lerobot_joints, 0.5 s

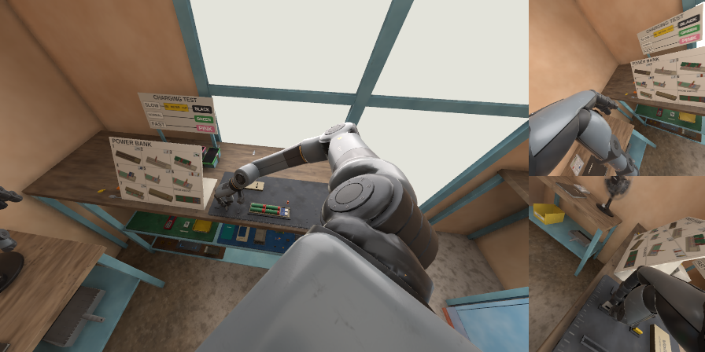R joints 41 66 -79 81 -77 16 148, 535 -233 890, -1 0 -100, 80 61 -1, 0, tips 16 40 123, 24 54 125, 6 54 124, -13 40 64. L joints 47 64 -28 131 57 -96 61, 538 176 1288, 0 0 -100, -100 0 0, 96, tips 17 13 122, 29 -106 123, 6 -107 125, -18 -107 121. Torso joints 828. Base. Head -44 49. Camera 106 -55 1580, 47 -46 -75, -70 -72 0
{"right_j1.pos": 41.3, "right_j2.pos": 66.0, "right_j3.pos": -78.8, "right_j4.pos": 80.8, "right_j5.pos": -77.2, "right_j6.pos": 16.2, "right_j7.pos": 148.2, "right_grip.pos": 0, "right_thumb_x.pos": 16.5, "right_thumb_y.pos": 40.2, "right_thumb_z.pos": 123.1, "right_index_x.pos": 24.1, "right_index_y.pos": 53.6, "right_index_z.pos": 125.0, "right_middle_x.pos": 5.6, "right_middle_y.pos": 53.9, "right_middle_z.pos": 123.9, "right_ring_x.pos": -13.2, "right_ring_y.pos": 40.2, "right_ring_z.pos": 63.6, "left_j1.pos": 47.3, "left_j2.pos": 64.2, "left_j3.pos": -28.0, "left_j4.pos": 131.0, "left_j5.pos": 57.1, "left_j6.pos": -96.4, "left_j7.pos": 61.3, "left_grip.pos": 100, "left_thumb_x.pos": 16.9, "left_thumb_y.pos": 12.7, "left_thumb_z.pos": 122.0, "left_index_x.pos": 29.1, "left_index_y.pos": -106.0, "left_index_z.pos": 123.5, "left_middle_x.pos": 5.6, "left_middle_y.pos": -106.9, "left_middle_z.pos": 124.6, "left_ring_x.pos": -18.0, "left_ring_y.pos": -107.0, "left_ring_z.pos": 121.0, "t1.pos": 827.8, "forward.pos": 0.0, "left.pos": 0.0, "turn_left.pos": 0.0, "pan.pos": -44.3, "tilt.pos": 48.9}

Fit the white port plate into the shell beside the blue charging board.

{"right_j1.pos": 30.6, "right_j2.pos": 82.3, "right_j3.pos": -71.5, "right_j4.pos": 97.5, "right_j5.pos": -68.9, "right_j6.pos": 11.1, "right_j7.pos": 137.9, "right_grip.pos": 0, "right_thumb_x.pos": 19.5, "right_thumb_y.pos": 58.4, "right_thumb_z.pos": 116.3, "right_index_x.pos": 23.1, "right_index_y.pos": 41.6, "right_index_z.pos": 120.0, "right_middle_x.pos": 5.6, "right_middle_y.pos": 46.8, "right_middle_z.pos": 120.1, "right_ring_x.pos": -13.2, "right_ring_y.pos": 41.2, "right_ring_z.pos": 57.6, "left_j1.pos": 47.4, "left_j2.pos": 64.2, "left_j3.pos": -28.1, "left_j4.pos": 130.9, "left_j5.pos": 57.0, "left_j6.pos": -96.4, "left_j7.pos": 61.3, "left_grip.pos": 100, "left_thumb_x.pos": 16.9, "left_thumb_y.pos": 12.7, "left_thumb_z.pos": 122.0, "left_index_x.pos": 29.1, "left_index_y.pos": -106.0, "left_index_z.pos": 123.5, "left_middle_x.pos": 5.6, "left_middle_y.pos": -106.9, "left_middle_z.pos": 124.6, "left_ring_x.pos": -18.0, "left_ring_y.pos": -107.0, "left_ring_z.pos": 121.0, "t1.pos": 827.8, "forward.pos": 0.0, "left.pos": -0.1, "turn_left.pos": 0.0, "pan.pos": -44.3, "tilt.pos": 48.9}
